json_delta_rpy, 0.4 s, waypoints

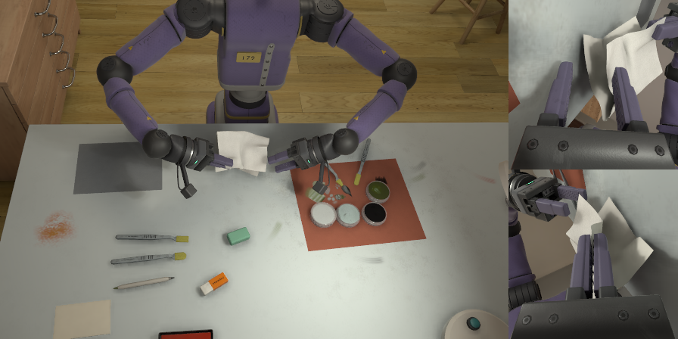R 385 -92 69, 0 89 -46, 0 -46 -89, 2. L 374 34 45, 0 -86 -51, 0 -51 86, 36. Camera 983 -156 958, -54 12 -83, 8 99 9

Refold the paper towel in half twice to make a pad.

{"right": {"position": {"x": 0.7, "y": 0.5, "z": -0.7}, "rotation": {"roll": 0.1, "pitch": 0.0, "yaw": 0.0}, "grip": 0.00}, "left": {"position": {"x": 9.9, "y": -18.9, "z": -1.5}, "rotation": {"roll": -2.6, "pitch": -0.1, "yaw": -0.1}, "grip": 0.46}}
